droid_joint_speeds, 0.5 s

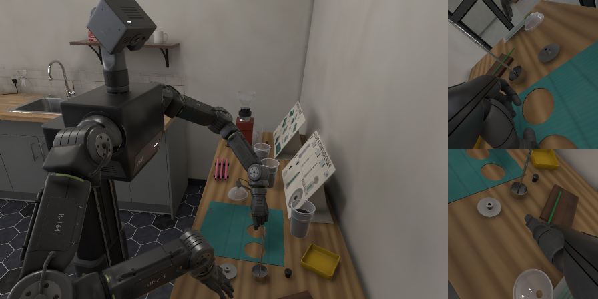R joints 11 59 -40 122 55 -70 30, 338 -209 131, -46 6 -89, 84 36 -41, 25, tips 47 87 63, 22 119 83, 4 129 86, -15 121 82, -33 100 75. L joints 55 45 -91 87 98 -36 -55, 463 139 74, 0 0 -100, -17 98 0, 22, tips 13 -15 90, 14 -64 91, 5 -36 63, -8 -34 55, -18 -33 50. Torso joints 928. Base. Camera 478 -726 808, -14 89 -43, 98 17 2

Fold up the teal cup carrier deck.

[0.11, -0.27, -0.26, -0.06, -0.10, 0.04, -0.56, 0.69, 0.000, 0.000, 0.000, 0.000, 0.000, 0.000, 0.000, 0.000, 0.000, 0.000, 0.000, 0.000, 0.000, 0.000, 0.000, 0.00, 0.00, 0.00, 0.00, 0.00, 0.00, 0.00, 0.72, 0.000, 0.000, 0.000, 0.000, 0.000, 0.000, 0.000, 0.000, 0.000, 0.000, 0.000, 0.000, 0.000, 0.000, 0.000, 0.000, 0.000, 0.000, 0.000]
